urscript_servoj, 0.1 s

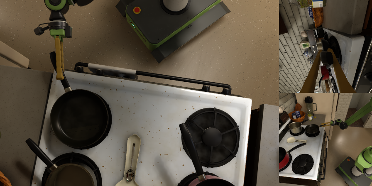R joints 0 31 148 79 56 2, 790 213 82, 55 82 -17, -4 -18 -98, 15. Torso joints 174. Camera 680 538 1083, -8 -11 -99, -81 59 0
servoj([-0.0073, 0.5418, 2.5820, 1.3760, 0.9743, 0.0295])
rq_move(215)
set_torso([0.174])

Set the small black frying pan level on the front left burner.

servoj([-0.0068, 0.5186, 2.5567, 1.4011, 0.9741, 0.0248])
rq_move(255)
